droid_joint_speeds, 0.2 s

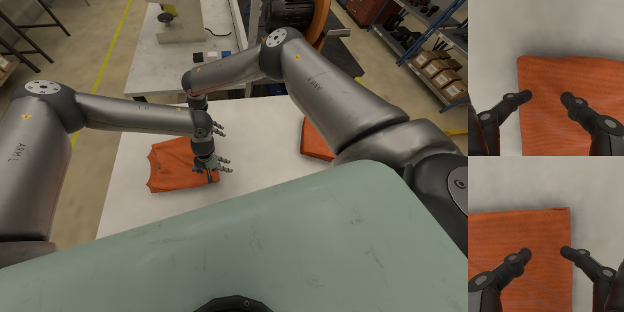R joints 89 2 -122 68 -55 12 -105, 584 3 85, 1 9 -100, -10 -99 -9, 36, tips 0 -28 145, 23 102 130, 0 26 146, -23 102 129. L joints 86 7 -115 105 -71 -11 92, 392 22 82, 1 8 -100, 9 99 8, 36, tips 0 28 145, 23 -101 131, 0 -25 146, -23 -99 132. Torso joints 854. Base. Camera 116 -18 740, 42 -13 -90, -29 -96 0

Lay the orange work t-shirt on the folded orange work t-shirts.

[-0.04, 0.12, -0.04, 0.07, 0.06, -0.05, -0.07, 0.71, 0.000, 0.000, 0.000, 0.000, 0.000, 0.000, 0.000, 0.000, 0.000, 0.000, 0.000, 0.000, -0.10, -0.21, 0.01, -0.21, 0.00, 0.00, 0.02, 0.71, 0.000, 0.000, 0.000, 0.000, 0.000, 0.000, 0.000, 0.000, 0.000, 0.000, 0.006, 0.005, 0.000, 0.000, 0.000, 0.00]
